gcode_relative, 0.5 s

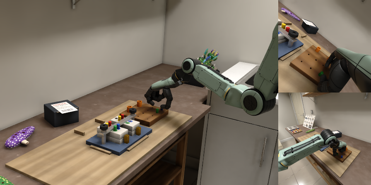R 652 55 862, 9 3 -100, 94 34 9, 17, tips 22 31 129, 23 82 131, 8 52 89, -13 48 80. Base. Camera -459 1140 1477, 71 -62 -33, -64 -76 5

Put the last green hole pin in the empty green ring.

G91 G1 X0.7 Y0.6 Z-21.2 A0.4 B-0.4 C0.0 S8.7
M100 (thumb) -0.2 4.9 -0.2
M100 (index) 1.4 -7.8 0.1
